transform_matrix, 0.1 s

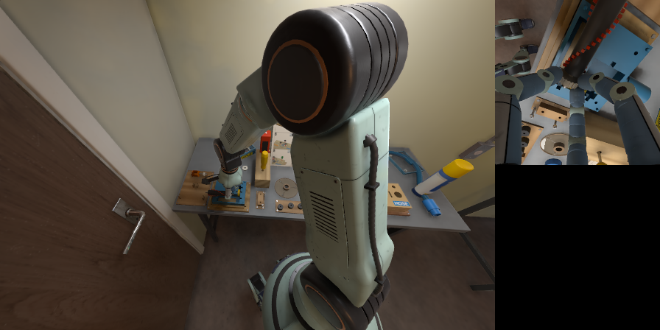R 384 83 93, 4 6 -100, 85 -53 0, 15, tips 0 -27 147, 8 5 147, -9 5 146. Base. Camera 40 176 690, 56 -28 -78, -45 -89 0
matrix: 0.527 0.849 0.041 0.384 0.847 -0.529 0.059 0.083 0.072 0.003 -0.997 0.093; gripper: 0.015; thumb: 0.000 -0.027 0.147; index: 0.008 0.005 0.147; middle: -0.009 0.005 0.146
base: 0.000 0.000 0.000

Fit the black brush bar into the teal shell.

matrix: 0.527 0.849 0.041 0.368 0.847 -0.529 0.059 0.057 0.072 0.003 -0.997 0.085; gripper: 0.000; thumb: 0.000 -0.011 0.141; index: -0.004 -0.006 0.138; middle: 0.002 -0.006 0.138
